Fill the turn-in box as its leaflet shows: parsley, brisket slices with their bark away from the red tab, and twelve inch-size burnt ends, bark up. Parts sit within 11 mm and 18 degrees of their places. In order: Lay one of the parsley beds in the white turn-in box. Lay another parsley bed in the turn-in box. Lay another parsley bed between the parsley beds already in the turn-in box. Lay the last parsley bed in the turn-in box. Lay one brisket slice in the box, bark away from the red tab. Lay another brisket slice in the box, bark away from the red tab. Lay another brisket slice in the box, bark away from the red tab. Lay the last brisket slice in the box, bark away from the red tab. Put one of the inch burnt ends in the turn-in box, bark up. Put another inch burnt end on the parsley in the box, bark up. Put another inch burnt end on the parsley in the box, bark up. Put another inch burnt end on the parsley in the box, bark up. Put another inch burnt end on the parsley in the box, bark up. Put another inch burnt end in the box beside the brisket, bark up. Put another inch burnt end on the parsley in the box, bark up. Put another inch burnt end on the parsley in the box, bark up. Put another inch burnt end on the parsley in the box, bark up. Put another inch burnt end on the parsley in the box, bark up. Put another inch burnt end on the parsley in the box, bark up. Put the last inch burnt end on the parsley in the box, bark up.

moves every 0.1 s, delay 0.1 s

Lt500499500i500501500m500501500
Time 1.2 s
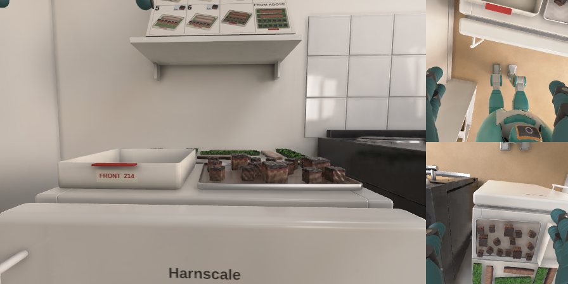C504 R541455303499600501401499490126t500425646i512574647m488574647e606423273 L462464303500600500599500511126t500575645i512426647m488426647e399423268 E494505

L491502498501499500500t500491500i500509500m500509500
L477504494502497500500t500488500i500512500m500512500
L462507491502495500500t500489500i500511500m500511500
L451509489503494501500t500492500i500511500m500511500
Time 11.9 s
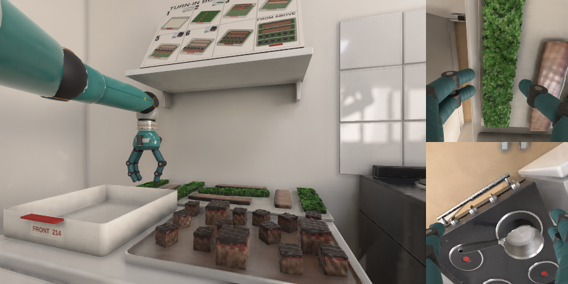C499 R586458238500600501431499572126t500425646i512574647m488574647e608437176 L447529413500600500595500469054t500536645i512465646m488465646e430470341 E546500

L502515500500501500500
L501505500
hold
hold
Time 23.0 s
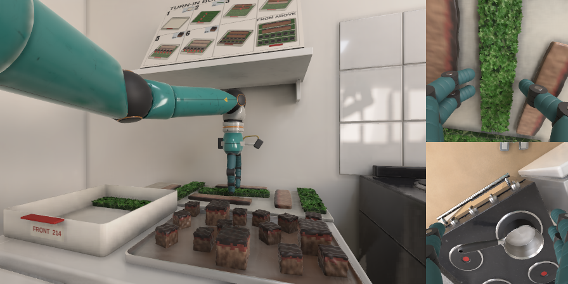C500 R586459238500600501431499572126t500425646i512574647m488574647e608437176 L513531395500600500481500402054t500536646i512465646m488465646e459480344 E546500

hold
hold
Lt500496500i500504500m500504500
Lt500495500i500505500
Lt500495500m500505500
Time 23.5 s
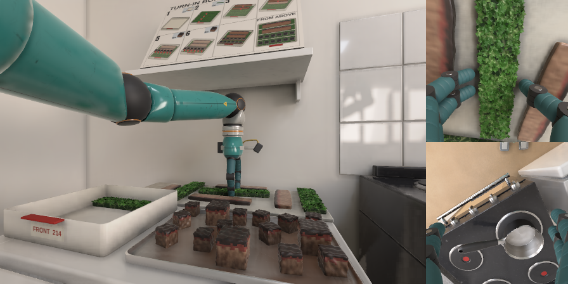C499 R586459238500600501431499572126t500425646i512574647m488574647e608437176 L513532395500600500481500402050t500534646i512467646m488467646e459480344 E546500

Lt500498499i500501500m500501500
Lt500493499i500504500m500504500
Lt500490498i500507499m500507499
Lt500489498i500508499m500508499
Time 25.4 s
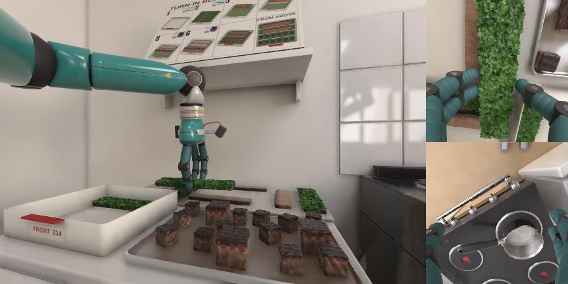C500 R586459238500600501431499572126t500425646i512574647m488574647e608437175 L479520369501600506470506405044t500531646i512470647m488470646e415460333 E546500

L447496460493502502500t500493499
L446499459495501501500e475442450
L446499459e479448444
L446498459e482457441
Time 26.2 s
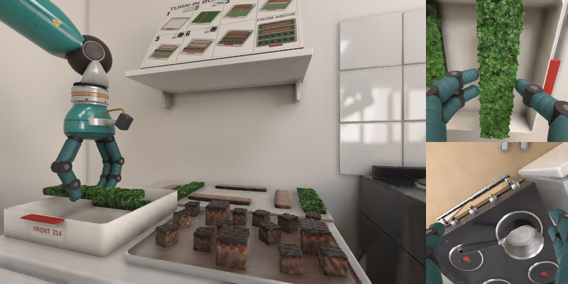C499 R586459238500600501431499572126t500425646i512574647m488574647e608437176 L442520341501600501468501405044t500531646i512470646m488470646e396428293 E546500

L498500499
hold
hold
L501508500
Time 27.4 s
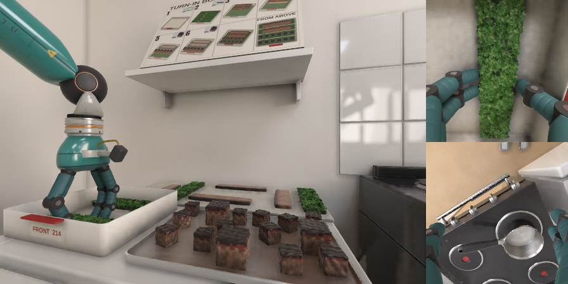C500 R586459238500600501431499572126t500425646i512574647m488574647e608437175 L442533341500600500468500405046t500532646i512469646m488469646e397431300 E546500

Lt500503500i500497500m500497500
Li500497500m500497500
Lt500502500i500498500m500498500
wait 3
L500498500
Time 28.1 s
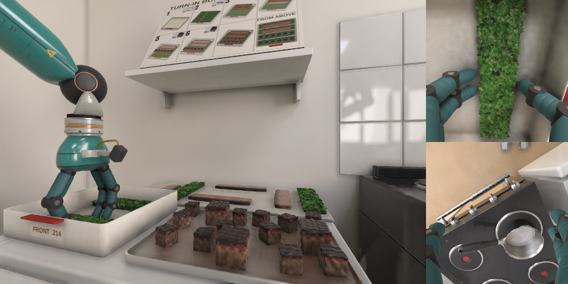C500 R586459238500600501431499572126t500425646i512574647m488574647e608437175 L442533341500600500468500405052t500535646i512466646m488466646e397431300 E546500

L500492501
L500486502t500495500i500504500m500504500
L502488507t500488500i500512500m500512500
L504493512t500496499i500502500m500502500
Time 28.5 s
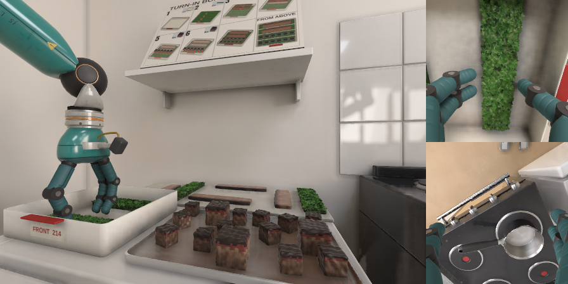C499 R586459238500600501431499572126t500425646i512574647m488574647e608437176 L442529342500600500469500405044t500530646i512470646m488470646e397430299 E546500

L505498516t500497499i500502500m500502500
L506500517t500498500i500502500m500501500
L506500518t500494499i500505499m500505499
L505501517t500498500i500503500m500503500
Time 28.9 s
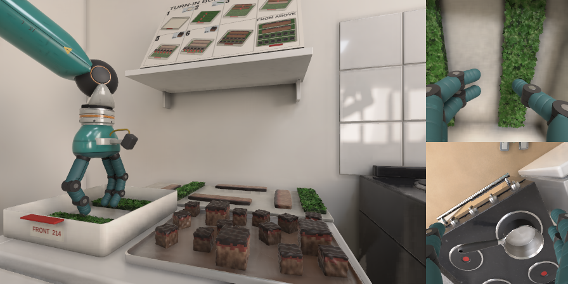C500 R586459238500600501431499572126t500425646i512574647m488574647e608437175 L445528349500600500469500405035t500526645i512474646m488474646e398433304 E546500

L505504515m500501500
L504507513t500497500i500502500m500502500
L502510507t500498500
L500511500
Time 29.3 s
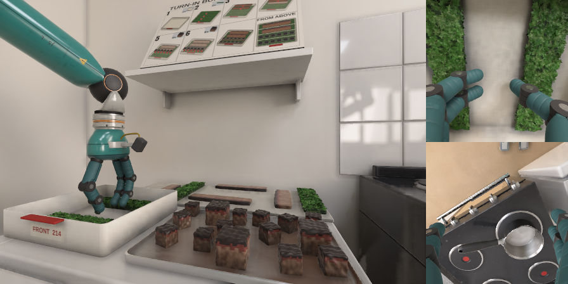C500 R586459238500600501431499572126t500425646i512574647m488574647e608437175 L447531355500600500468500405030t500523645i512476646m488476646e400437309 E546500

L497507490t500494498i500505499m500505499
L494502482t500499500i500501500m500500501
L493499478t500496499i500503499m500503499
L493499479t500504502i500499501m500499501
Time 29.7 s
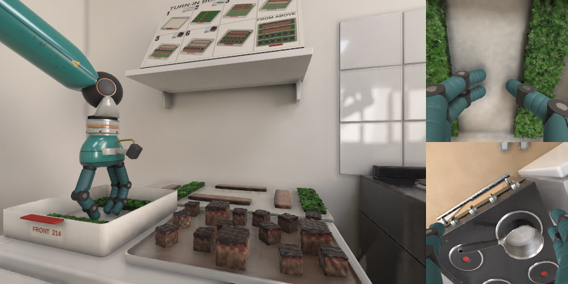C499 R586459238500600501431499572126t500425646i512574647m488574647e608437176 L444532347500600500468500405024t500519644i512479646m488479646e399434305 E546500

L496500488t500503501
L499501496
hold
hold
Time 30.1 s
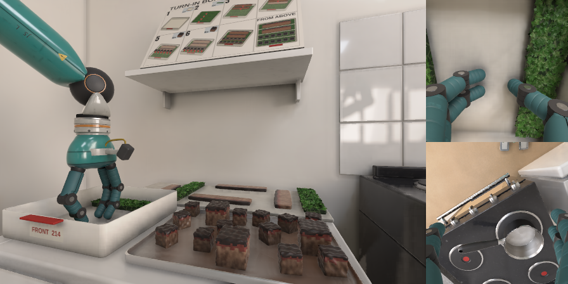C500 R586459238500600501431499572126t500425646i512574647m488574647e608437175 L443533345500600500468500405028t500522645i512478647m488477647e399432303 E546500

L500487500t500502501
L500474501e494497488
L501472503500498500500
L503477506500495500500t500504500i500496500m500496500
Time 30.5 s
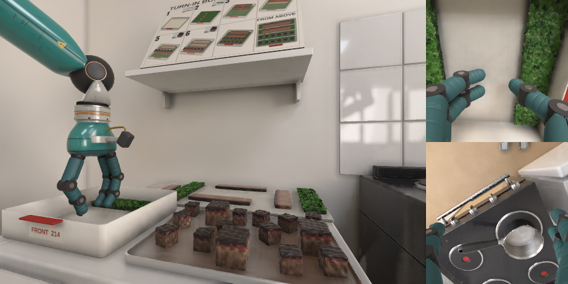C499 R586459238500600501431499572126t500425646i512574647m488574647e608437176 L444524345500600500470500405029t500524646i512478647m488477647e397431299 E546500

L508487512499491500500t500512500i500488500m500488500
L513495520499485500500
L518500530500477500500
L523500539500469500500
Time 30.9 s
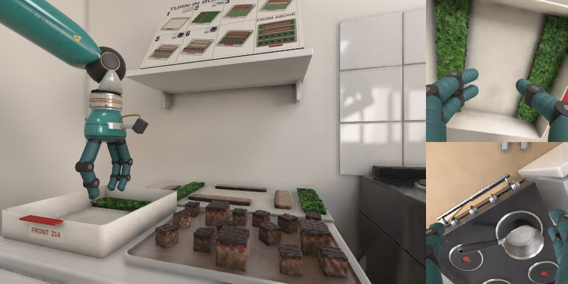C499 R586459238500600501431499572126t500425646i512574647m488574647e608437175 L449520354500600500492500400051t500534646i512467647m488467647e399434306 E546500

L526501544500466500500
L527501545502465500500
L527501544505465498500
L527503543507465496500
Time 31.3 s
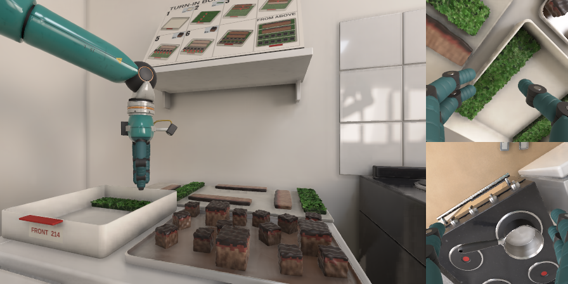C500 R586459238500600501431499572126t500425646i512574647m488574647e608437175 L462521376502600504549502413053t500535646i512466647m488466647e407447322 E546500

L527508543506465496500
L526512543504466498500
L525511541499469500500
L523509539493472501500
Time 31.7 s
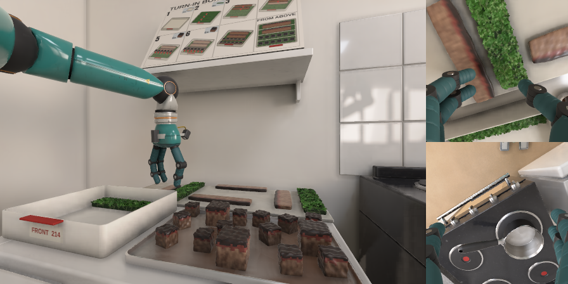C500 R586459238500600501431499572126t500425646i512574647m488574647e608437175 L473525394501600505585501447053t500535646i512466647m488466647e418465335 E546500

L520506532493476501500
L516503524497481501500
L509499515500488501500
L503499506
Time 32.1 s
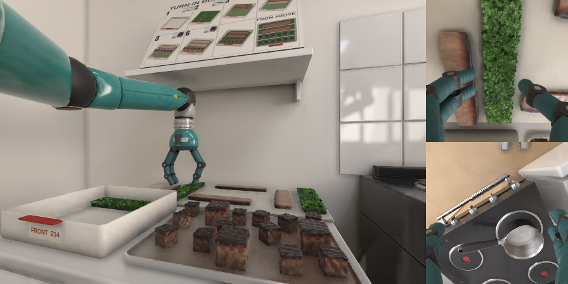C500 R586459238500600501431499572126t500425646i512574647m488574647e608437175 L479526403500600499595499470053t500535646i512466647m488466647e436474342 E546500

hold
hold
L502509499
L505517499501501500500
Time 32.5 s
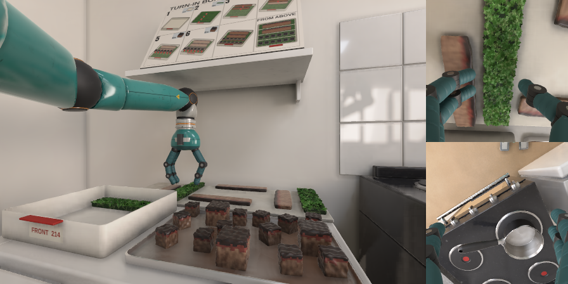C499 R586459238500600501431499572126t500425646i512574647m488574647e608437175 L479529403500600500595500469053t500535646i512466647m488466647e436475343 E546500

L507513498
L507504498
hold
L500501500
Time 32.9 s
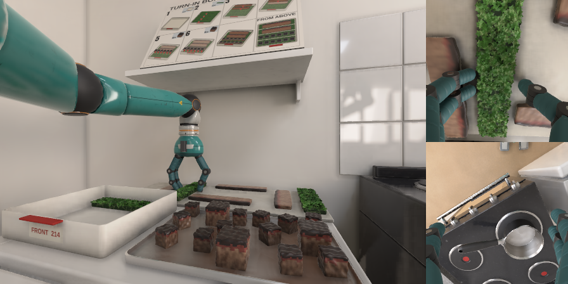C500 R586459238500600501431499572126t500425646i512574647m488574647e608437175 L482531402500600500595500468053t500535646i512466647m488466647e437476343 E546500

L499503500
L499504500
hold
hold
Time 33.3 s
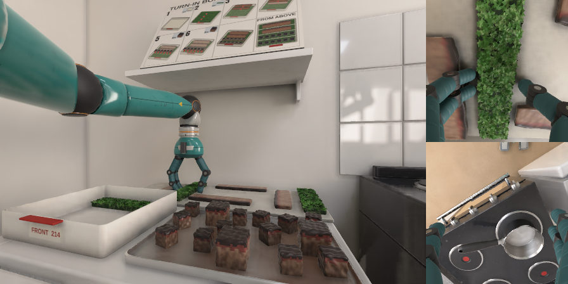C499 R586459238500600501431499572126t500425646i512574647m488574647e608437175 L481532402500600501595500468053t500535646i512466647m488466647e436477343 E546500

L500502500t500498500i500501500m500501500
Lt500495499i500504499m500504499
Lt500491498i500507499m500507499
Lt500488497i500509498m500510498
Lt500489498i500508499
L500501500i500509499m500509499
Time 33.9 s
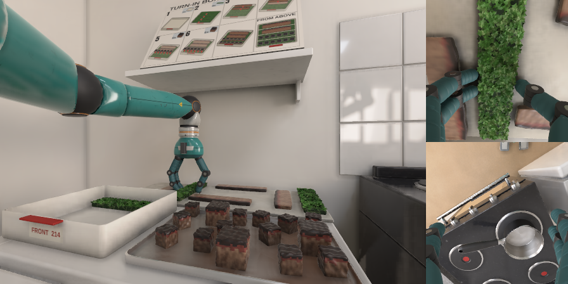C499 R586459238500600501431499572126t500425646i512574647m488574647e608437175 L481532402500600501595500469043t500530645i512470646m488470646e436477343 E546500

hold
Lt500491498m500509499
hold
L500497500499502500500
L499489499499506500500t500492498i500507499m500507499
L497487499500513500500
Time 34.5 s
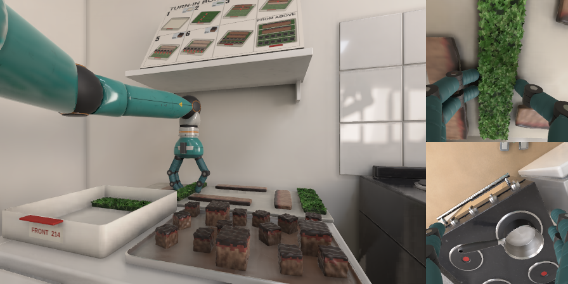C500 R586459238500600501431499572126t500425646i512574647m488574647e608437175 L481531402499600500594500466043t500530645i512470646m488470646e437476343 E546500

L495492498500521500500t500493499i500506499m500506499
L493498496500529500500
L492500495500535500500
L491499494500539500500i500505499m500505499
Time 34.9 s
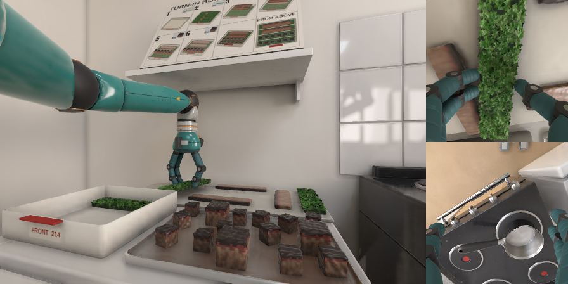C500 R586459238500600501431499572126t500425646i512574647m488574647e608437175 L479528401499600500576501435043t500530645i512470646m488470646e433474342 E546500

L490498491501540500500t500493498
L489496489503539500500t500494498
L488495487505539500500i500504499m500504499
L488493486506537501500t500494499
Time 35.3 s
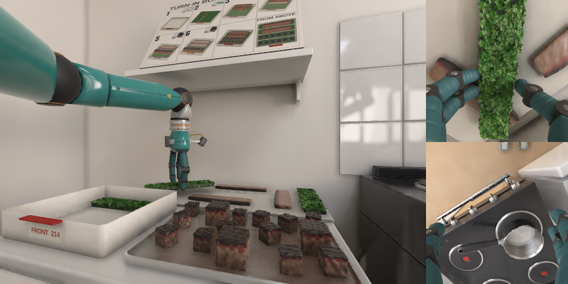C500 R586459238500600501431499572126t500425646i512574647m488574647e608437175 L473527396500600505519505402044t500531645i512470646m488470646e423470338 E546500

L489492487508534500500t500492499i500506499m500506499
L488491485507528499500t500491498i500507499m500507499
L485489479504521500500
L479488471499514501500
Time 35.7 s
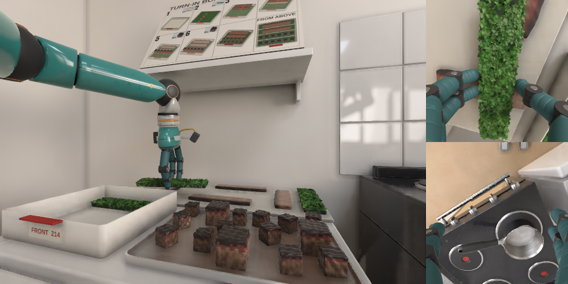C500 R586459238500600501431499572126t500425646i512574647m488574647e608437175 L469523390504599514479514403043t500530645i512470646m488470646e412457330 E546500

L473490461491508503500
L468493453489503503500t500493499e485466472
L466497447491501503500i500506499m500506499
L469498449494500502500
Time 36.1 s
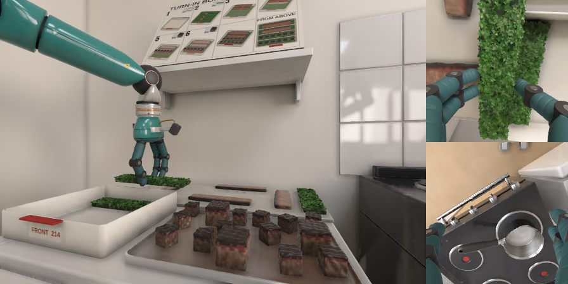C500 R586459238500600501431499572126t500425646i512574647m488574647e608437175 L455520369500600503468503405043t500530645i512470646m488470646e404440316 E546500

L475499459t500493499i500505499m500505499
L485500475
L494500490t500494498i500504499m500504499
hold
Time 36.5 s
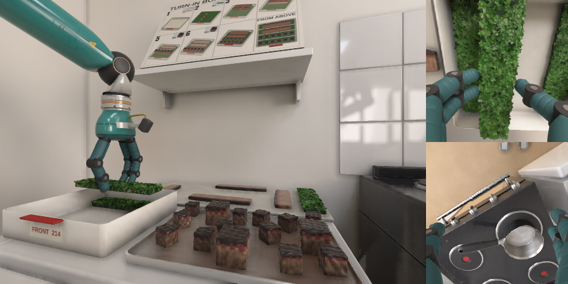C499 R586458238500600501431499572126t500425646i512574647m488574647e608437176 L448519357500600501468501405043t500531646i512470646m488470646e402432306 E546500

Lt500495499
L500500500t500494499i500505499m500505499
L500505499t500492499i500507499m500507499
L499516499t500491498
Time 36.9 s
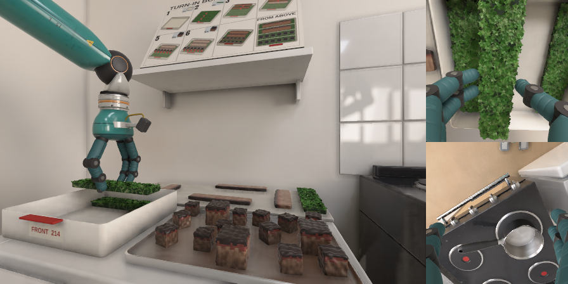C499 R586458238500600501431499572126t500425646i512574647m488574647e608437176 L447520357500600500468500405044t500531645i512470646m488470646e402432307 E546500

L499523499
L500524499t500492498i500506499m500506499
L500518499t500496499i500503499m500503499
L500508500500500499500t500501500i500501500m500501500
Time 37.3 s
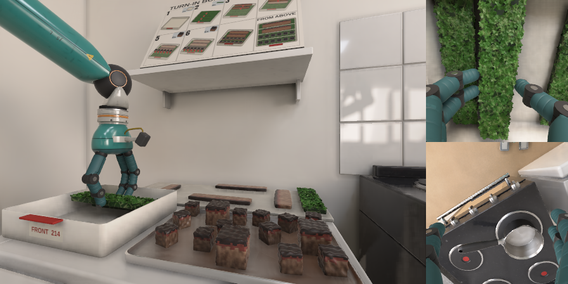C500 R586458238500600501431499572126t500425646i512574647m488574647e608437175 L447530356500600500468500405043t500531645i512470646m488470646e403434310 E546500

Lt500502500i500498500m500498500
Lt500502500i500497500m500497500
Lt500502500i500496500m500496500
hold
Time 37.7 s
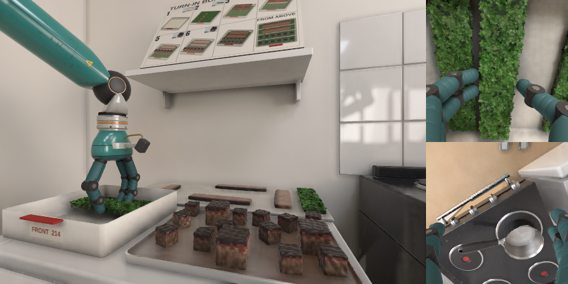C499 R586458238500600501431499572126t500425646i512574647m488574647e608437176 L447530356500600500468500405047t500533645i512469646m488469646e403434310 E546500

Li500497500
Li500497500m500497501
Li500496501
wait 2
L500489501i500498500m500498500
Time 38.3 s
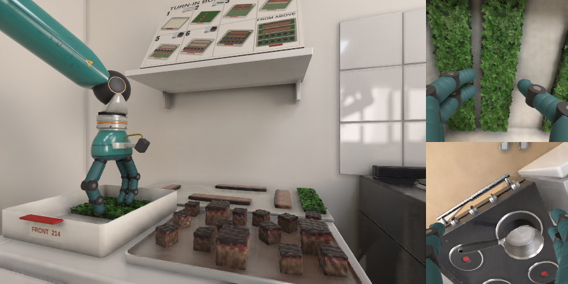C499 R586458238500600501431499572126t500425646i512574647m488574647e608437176 L447530356500600500468500405052t500534646i512466647m488466647e403434310 E546500

L501478500
L505477499500496501500i500501500m500501500
L512483498500492501500t500501500i500501500m500501500
L522491498499486500500
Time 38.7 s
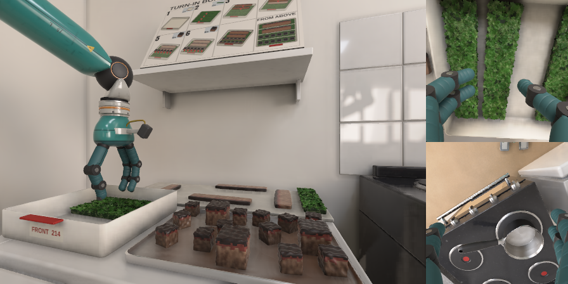C499 R586458238500600501431499572126t500425646i512574647m488574647e608437176 L451520356500600500477500403053t500535646i512465647m488465647e402432308 E546500

L532497497499479500500
L545500497500472500500
L555501498500466500500
L560502501500463500500
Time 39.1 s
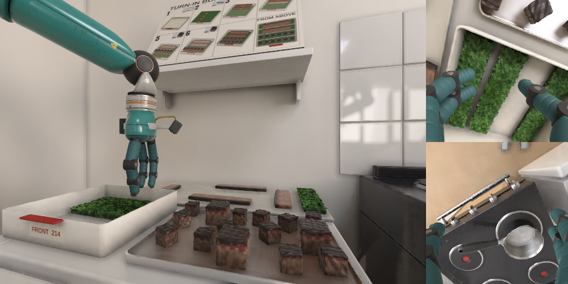C499 R586458238500600501431499572126t500425646i512574647m488574647e608437176 L469520355499600500514500401053t500535645i512465647m488465647e407441319 E546500

L561504505500462500500e526573550
L563504508500462499500e541575546
L565504510500462500500e555561537
L564505512500463500500
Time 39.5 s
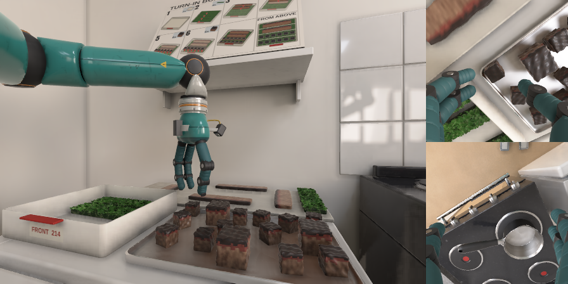C500 R586458238500600501431499572126t500425646i512574647m488574647e608436175 L496522358500600499566499425053t500535645i512465647m488466647e424471339 E546500

L564505514501465500500
L563509516501469501500
L562511518501474500500
L562508520501484500500
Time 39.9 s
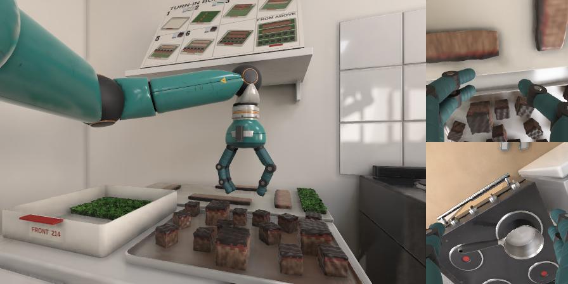C500 R586459238500600501431499572126t500425646i512574647m488574647e608436175 L523525365499600499593500463053t500535645i512465647m488466647e454483344 E546500

L560504521501493500500
L552502519
L543502518
L537501518
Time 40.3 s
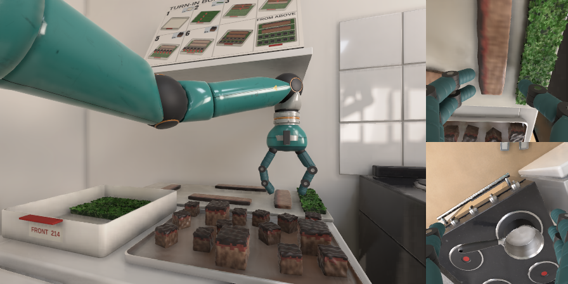C500 R586459238500600501431499572126t500425646i512574647m488574647e608436175 L549526374499600499595501469053t500535645i512465647m488466647e482481339 E546500

L529501514
L522501511
L517501510
L510500506
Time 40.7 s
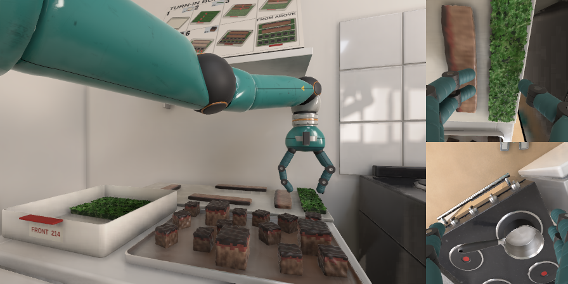C500 R586459238500600501431499572126t500425646i512574647m488574647e608436175 L557526378500600499595500469053t500535645i512465647m488466647e501475330 E546500

L504500503
hold
L500500501
hold
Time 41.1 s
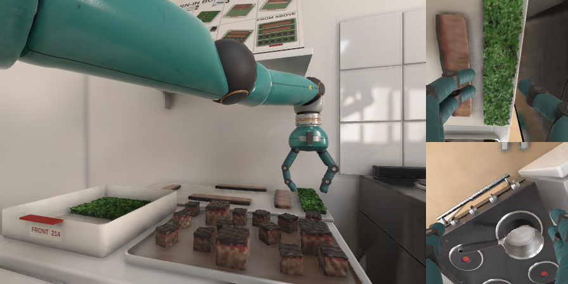C500 R586459238500600501431499572126t500425646i512574647m488574647e608436175 L558526378500600500595500468053t500535645i512465647m488466647e504473328 E546500

hold
L503505499
L505510499
L504513499
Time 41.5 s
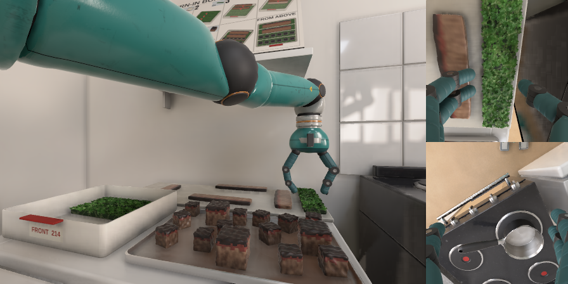C500 R586459238500600501431499572126t500425646i512574647m488574647e608437175 L560529378500600500595500469053t500535645i512465647m488466647e507474326 E546500

L501513500
L501509499
L503502499
L502500499
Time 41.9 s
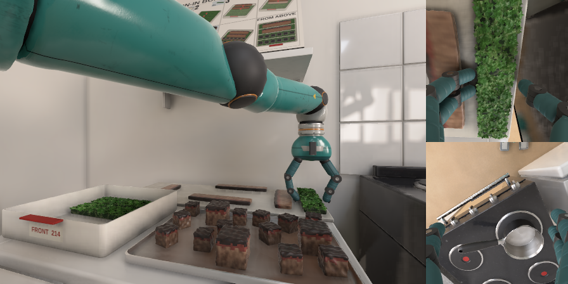C500 R586459238500600501431499572126t500425646i512574647m488574647e608436175 L560532378500600500595500469053t500535645i512465647m488466647e508475324 E546500

hold
L499501501
L499502501t500496500i500504500m500504500
Lt500495500i500505500m500505500
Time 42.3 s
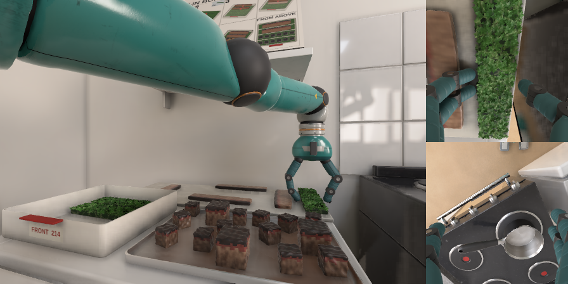C499 R586459238500600501431499572126t500425646i512574647m488574647e608436176 L560532378500600500595500469050t500534646i512467647m488467647e509475324 E546500

Lt500499500i500501500m500501500
L501502500500501500500t500496499i500504499m500504499
Lt500492498i500507499m500506499
Lt500488497i500509498m500509498
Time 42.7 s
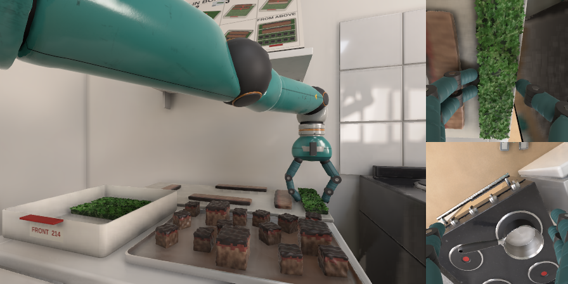C499 R586459238500600501431499572126t500425646i512574647m488574647e608437176 L560532378500600500595500468044t500530645i512469646m488469646e509475324 E546500

Lt500490498i500509499
Lt500490498i500509499m500509499
hold
Li500509499
Lt500491498
L500500500t500492499i500508499m500507499e496502504
L498497500500503499500i500507499e487504512
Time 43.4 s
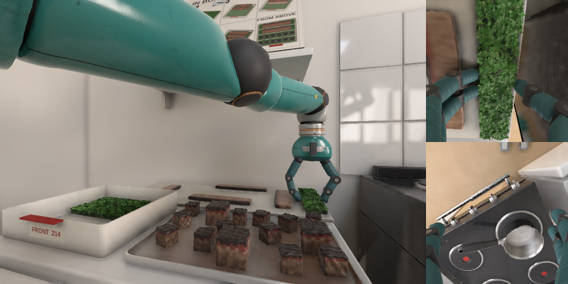C500 R586459238500600501431499572126t500425646i512574647m488574647e608437176 L560532378500600500594500467043t500530645i512470646m488470646e508475324 E546500

L493493501500508499500t500493499i500506499m500506499e476506520
L483491502500516500500t500493498i500505499m500505499e464508526
L473496502499524500500t500495498i500504499m500503499
L466495503499532500500t500496499
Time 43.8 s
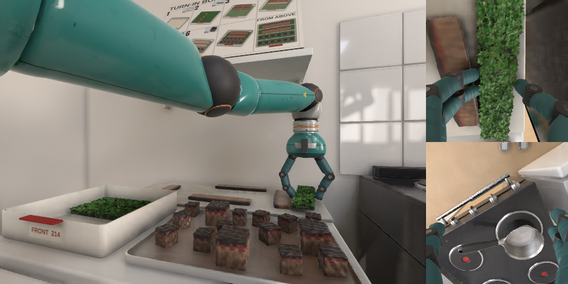C500 R586459238500600501431499572126t500425646i512574647m488574647e608437175 L553529379500600500585500447044t500531645i512470646m488470646e493479334 E546500

L462496502499537500500t500495499
L460498499499539500500t500492498i500506499m500505499
L458499497499539500500t500491498m500506499
L457499495499539500500i500507499
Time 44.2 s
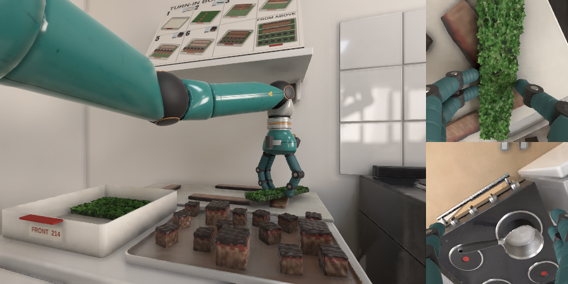C500 R586459238500600501431499572126t500425646i512574647m488574647e608437175 L535528379500600500541500409044t500530645i512470646m488470646e471481343 E546500

L457499493500538500500t500491498m500507499
L456497491500537500500
L455495489500535500500
L452489487502527499500
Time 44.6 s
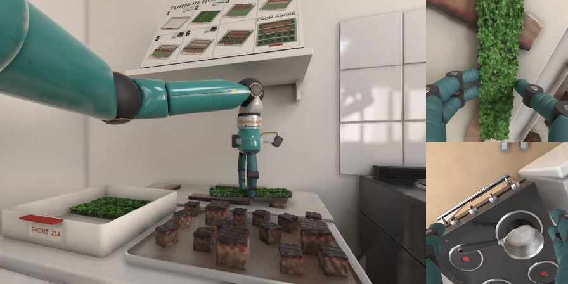C500 R586459238500600501431499572126t500425646i512574647m488574647e608437175 L516527375500600501486501401043t500530645i512470647m488470646e448479344 E546500

L448482485504517499500
L446482482503509499500t500493499i500506499m500505499
L445487480500504500500
L442493478496502501500
